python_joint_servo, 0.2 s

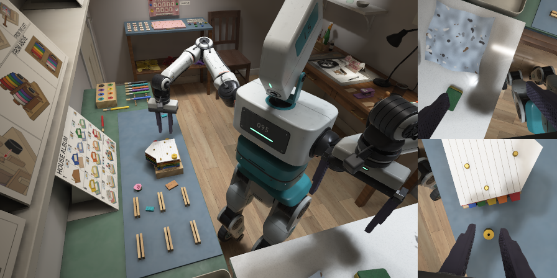R joints 55 118 -62 129 -80 78 -27, 241 -473 118, 0 0 -100, 65 -76 0, 40. L joints 12 135 21 106 -36 103 -153, 287 334 403, 0 0 -100, 0 -100 0, 128. Torso joints 380. Base. Camera 767 374 912, -53 -54 -65, -73 68 3
right.servo_j([0.965, 2.052, -1.077, 2.245, -1.396, 1.362, -0.465])
right.gripper.move(0.040)
left.servo_j([0.203, 2.363, 0.363, 1.852, -0.624, 1.792, -2.672])
left.gripper.move(0.128)
torso.move(0.380)
base.move(0.000, 0.000, 0.000)

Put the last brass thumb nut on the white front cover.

right.servo_j([0.955, 2.074, -1.168, 2.231, -1.438, 1.284, -0.667])
